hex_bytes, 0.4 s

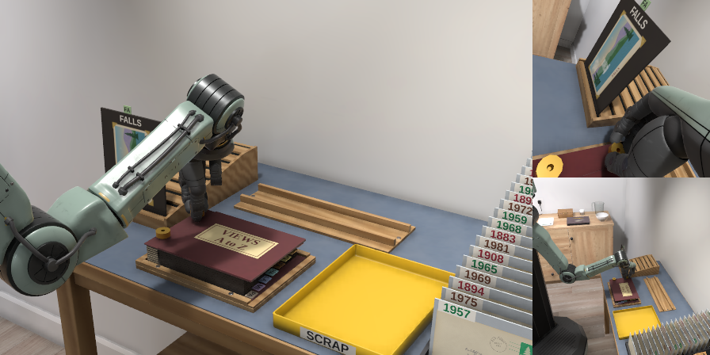R -129 600 1221, 0 100 0, -22 0 97, 12, tips 24 42 148, 31 73 150, 7 71 148, -14 51 68. Base. Camera 666, -1 41 91, 100 2 0

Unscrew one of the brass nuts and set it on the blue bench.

7FF7FE7EF800800800E5784968989B82A8F28597FE87C8427FF7F880E800800800
